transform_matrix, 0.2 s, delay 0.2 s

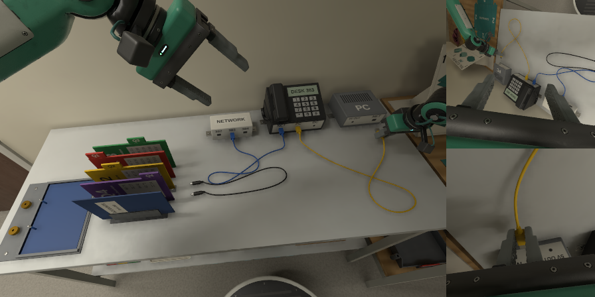R 610 -411 50, 34 6 -94, -1 100 6, 14. L 483 122 416, 1 -70 -71, -1 71 -70, 79. Base. Camera 178 134 643, 59 -1 -80, -8 -100 -5
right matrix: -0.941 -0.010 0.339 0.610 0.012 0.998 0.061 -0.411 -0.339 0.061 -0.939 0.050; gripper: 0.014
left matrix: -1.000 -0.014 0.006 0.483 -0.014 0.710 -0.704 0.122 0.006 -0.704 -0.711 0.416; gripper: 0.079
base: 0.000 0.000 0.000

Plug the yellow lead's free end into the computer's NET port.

right matrix: -0.939 -0.010 0.344 0.645 -0.006 1.000 0.012 -0.435 -0.344 0.009 -0.939 0.037; gripper: 0.000
left matrix: -1.000 -0.014 0.005 0.484 -0.013 0.710 -0.704 0.122 0.006 -0.704 -0.710 0.416
